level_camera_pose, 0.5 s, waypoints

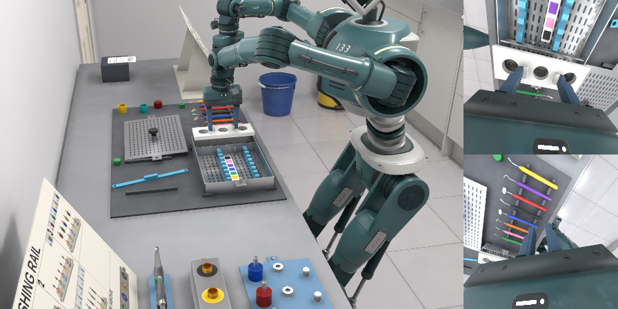R -15 613 1829, 0 100 0, 66 0 75, 20. L -32 697 1541, 0 100 0, -98 0 -18, 67. Base. Camera 785, 0 46 89, 100 1 0
R496653707500600500566500575020 L492674635500600500402500482067 B500500500

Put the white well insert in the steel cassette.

R496653707500600500567500574020 L492677635500600501402500482058
